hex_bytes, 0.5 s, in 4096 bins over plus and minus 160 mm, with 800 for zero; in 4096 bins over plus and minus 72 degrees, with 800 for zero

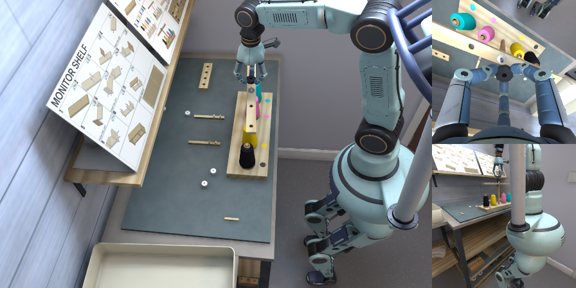R 53 870 949, 0 100 0, -17 0 -99, 27, tips 0 -21 146, 19 11 146, -19 11 146. Base. Camera 2053, -6 79 61, 100 8 0

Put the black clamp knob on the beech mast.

7AE7F68B980380A801EB2800800800800800800800800800800800800
